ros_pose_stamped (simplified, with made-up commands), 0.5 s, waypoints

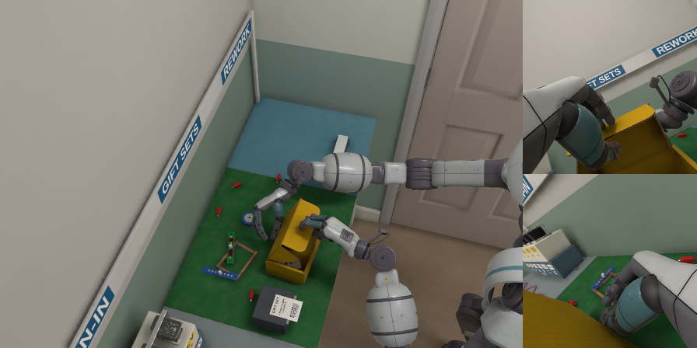R 848 121 76, -35 74 -57, 90 43 0, 7, tips 22 43 153, 30 70 155, 6 71 154. L 698 106 190, 81 -6 -58, -59 -6 -81, 31, tips 22 -33 152, 30 -86 154, 6 -84 153. Camera 378 974 1686, 30 -53 -79, -90 -43 -5
right_pose: {position: {x: 0.8482, y: 0.1210, z: 0.0759}, orientation: {x: -0.475, y: -0.747, z: -0.249, w: 0.393}}
right_gripper: {position: 0.0073}
right_thumb: {thumb_x: 0.0219, thumb_y: 0.0426, thumb_z: 0.1532}
right_index: {index_x: 0.0296, index_y: 0.0700, index_z: 0.1548}
right_middle: {middle_x: 0.0062, middle_y: 0.0705, middle_z: 0.1543}
left_pose: {position: {x: 0.6978, y: 0.1063, z: 0.1900}, orientation: {x: -0.640, y: 0.619, z: -0.349, w: 0.293}}
left_gripper: {position: 0.0314}
left_thumb: {thumb_x: 0.0220, thumb_y: -0.0332, thumb_z: 0.1520}
left_index: {index_x: 0.0296, index_y: -0.0857, index_z: 0.1545}
left_middle: {middle_x: 0.0063, middle_y: -0.0845, middle_z: 0.1533}

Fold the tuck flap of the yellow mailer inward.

right_pose: {position: {x: 0.8476, y: 0.1213, z: 0.0757}, orientation: {x: -0.476, y: -0.747, z: -0.250, w: 0.392}}
right_gripper: {position: 0.0074}
right_thumb: {thumb_x: 0.0214, thumb_y: 0.0428, thumb_z: 0.1540}
right_index: {index_x: 0.0296, index_y: 0.0699, index_z: 0.1538}
right_middle: {middle_x: 0.0062, middle_y: 0.0708, middle_z: 0.1549}
left_pose: {position: {x: 0.7063, y: 0.1085, z: 0.2505}, orientation: {x: -0.687, y: 0.658, z: -0.265, w: 0.157}}
left_gripper: {position: 0.0494}
left_thumb: {thumb_x: 0.0213, thumb_y: -0.0238, thumb_z: 0.1530}
left_index: {index_x: 0.0296, index_y: -0.0927, index_z: 0.1549}
left_middle: {middle_x: 0.0063, middle_y: -0.0935, middle_z: 0.1543}
